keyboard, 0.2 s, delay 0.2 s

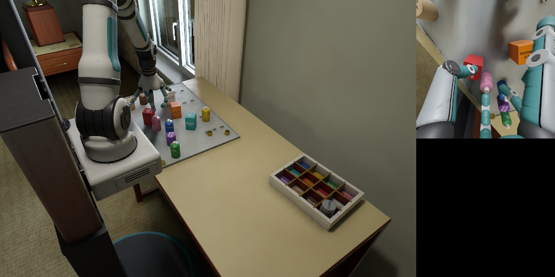R -241 681 1057, 1 100 0, 66 -1 -75, 58, tips 0 -37 146, 112 -37 129, 22 30 146, -22 30 147, -111 -36 131. Base. Camera 799, 0 64 77, 100 0 0

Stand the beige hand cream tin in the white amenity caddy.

> a45 f2 w37 q1 x1
